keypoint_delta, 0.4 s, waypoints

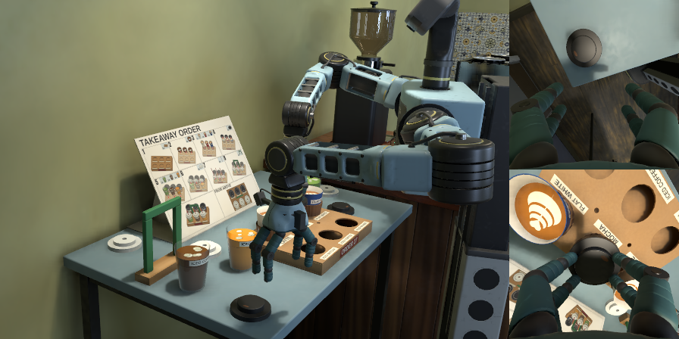R 119 489 1359, -1 100 0, 18 0 -98, 47, tips 19 -30 131, 19 32 130, -19 30 131, -19 -29 131. L 73 482 929, 0 100 0, 79 0 61, 85, tips 19 51 131, 19 -50 131, -19 -51 131, -19 50 131. Base. Camera 612, 1 30 95, 100 -4 0

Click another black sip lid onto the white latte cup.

R501478508498499510501499490t500494500i500503500m500505500r500493500 L500500500504500503496500497t500501500i500500500m500499500r500501500
